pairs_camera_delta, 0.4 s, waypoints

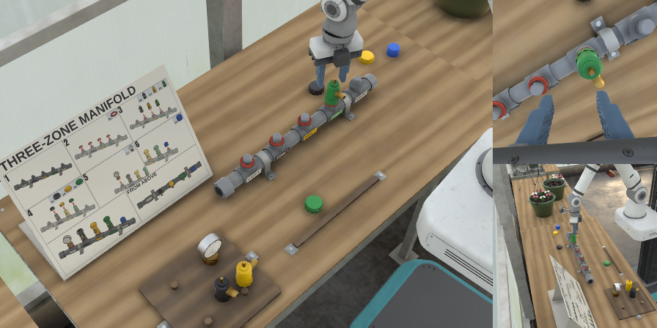R 199 -201 1488, 0 62 79, 96 -23 18, 46. Base. Camera 1228, 0 -61 -79

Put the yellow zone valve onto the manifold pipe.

position x=-44 y=+80 z=-47 rotation rx=-0.4 ry=-19.0 rz=-24.5 | base forward=+0 left=+0 turn_left=+0.0
